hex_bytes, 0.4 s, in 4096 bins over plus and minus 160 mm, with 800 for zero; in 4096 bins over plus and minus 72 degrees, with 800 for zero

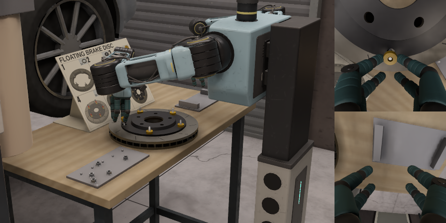R 144 578 1940, 9 99 -4, 40 0 92, 59, tips 19 -37 131, 19 38 131, -19 37 131, -19 -37 131. L -173 628 1651, -10 99 -3, 28 0 -96, 19, tips 19 18 131, 19 -18 131, -19 -16 130, -19 15 130. Base. Camera 1546, 0 35 94, 100 0 0

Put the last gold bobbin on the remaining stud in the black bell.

8008008008008008007A0800800800800800800800800800800800800808802883800800800F788007E67FA80082C7EF8008307F88007CD7F8800800800
